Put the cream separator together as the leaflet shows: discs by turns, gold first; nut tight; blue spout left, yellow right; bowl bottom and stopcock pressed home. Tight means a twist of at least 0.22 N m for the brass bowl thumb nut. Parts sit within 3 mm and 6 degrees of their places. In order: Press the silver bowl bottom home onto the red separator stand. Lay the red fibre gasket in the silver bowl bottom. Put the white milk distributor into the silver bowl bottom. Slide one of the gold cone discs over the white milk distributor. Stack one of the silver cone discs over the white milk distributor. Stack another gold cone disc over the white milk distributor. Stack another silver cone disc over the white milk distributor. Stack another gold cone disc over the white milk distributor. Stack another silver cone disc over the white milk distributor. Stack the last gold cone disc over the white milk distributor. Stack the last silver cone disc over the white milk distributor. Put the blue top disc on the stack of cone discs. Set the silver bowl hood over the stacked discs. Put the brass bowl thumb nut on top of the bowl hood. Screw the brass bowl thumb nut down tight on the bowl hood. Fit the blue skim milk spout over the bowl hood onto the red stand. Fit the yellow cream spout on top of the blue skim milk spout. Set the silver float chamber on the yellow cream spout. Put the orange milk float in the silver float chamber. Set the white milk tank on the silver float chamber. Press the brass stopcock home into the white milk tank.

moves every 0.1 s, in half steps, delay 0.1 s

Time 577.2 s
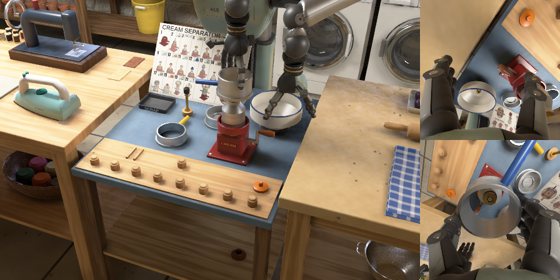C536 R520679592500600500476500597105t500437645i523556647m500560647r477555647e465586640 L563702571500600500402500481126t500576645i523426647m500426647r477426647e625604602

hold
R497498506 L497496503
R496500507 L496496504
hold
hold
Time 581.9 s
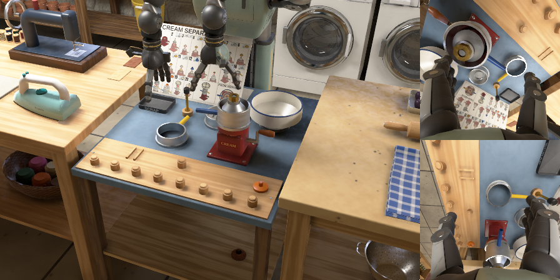C536 R448695605500600499527501596126t500426645i523572647m500572647r477572647e409594663 L498688597501600500402501481126t500576645i523426647m500426647r477426647e568589595

R400494519500522500500 L404482540500500500500
R404496521501520501500 L402482539
R413496518501518501500 L405486539
R436496513499514501500 L408502539
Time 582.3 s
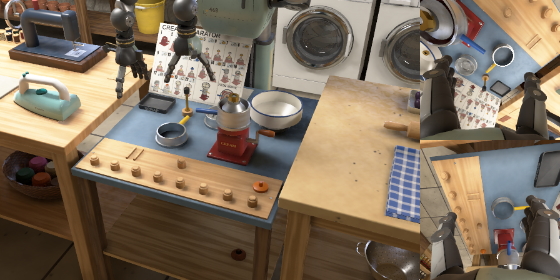C536 R427695609500600500541500591126t500426645i523572647m500572647r477572647e400596674 L476685606501600500402501481126t500576645i523426647m500426647r477426647e547589601

R461496508499508501500 L418524535
R483496505501504501500 L444558525e430538516
L471586513
L493600504
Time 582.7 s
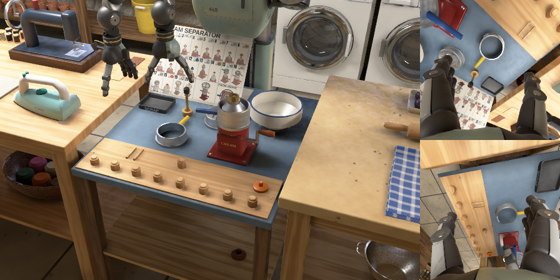C536 R421694610500600500545500589126t500426645i523572647m500572647r477572647e398597676 L462696611502600501402502481126t500576645i523426647m500426647r477426647e532597604

L501606501
L501602501
L503602503
L504598502
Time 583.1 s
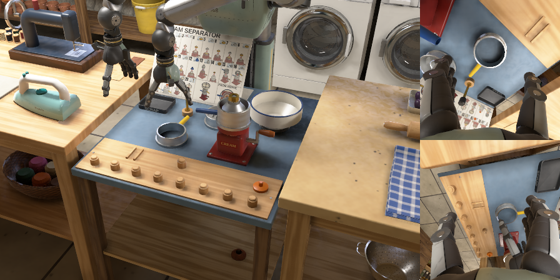C536 R421694610500600500545500589126t500426645i523572647m500572647r477572647e398597676 L462717611501600501402501481126t500576645i523426647m500426647r477426647e528607601

L504588502
L504566502
L503542500
L503520500
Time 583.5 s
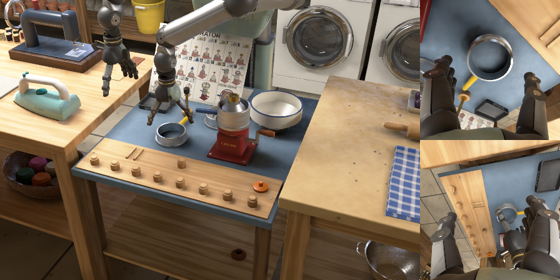C536 R421694610500600500545500589126t500426645i523572647m500572647r477572647e398597676 L462735611501600501402501481126t500576645i523426647m500426647r477426647e523622600

hold
hold
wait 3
R503498500 L503498500
R506498497 L506498500
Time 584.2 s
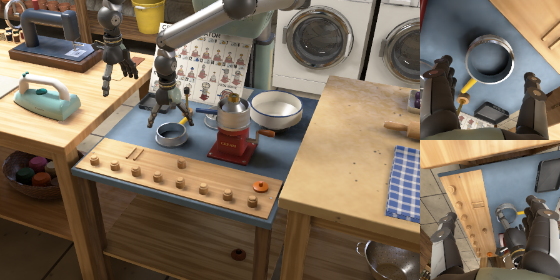C536 R421694610500600500545500589126t500426645i523572647m500572647r477572647e398597676 L462736611501600500402501481126t500576645i523426647m500426647r477426647e523622600

hold
R504498502
hold
hold
